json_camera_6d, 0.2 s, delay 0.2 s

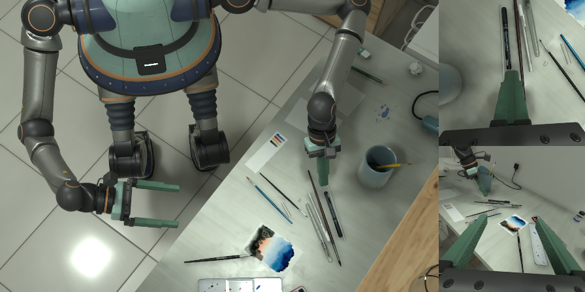R -104 137 1458, 97 12 21, 1 84 -55, 80. L 267 89 1644, 12 79 60, -97 22 -9, 0. Camera 1573, -1 -43 -90
{"right": {"position": [-0.104, 0.137, 1.458], "rotation": [0.237, -0.534, -0.812, 0.014, 0.837, -0.547], "gripper": 0.080}, "left": {"position": [0.267, 0.089, 1.644], "rotation": [0.205, 0.574, -0.793, -0.972, 0.217, -0.094], "gripper": 0.000}}

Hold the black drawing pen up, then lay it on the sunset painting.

{"right": {"position": [-0.104, 0.137, 1.458], "rotation": [0.237, -0.534, -0.812, 0.014, 0.837, -0.547], "gripper": 0.080}, "left": {"position": [0.268, 0.102, 1.666], "rotation": [0.205, 0.570, -0.795, -0.971, 0.218, -0.094], "gripper": 0.000}}
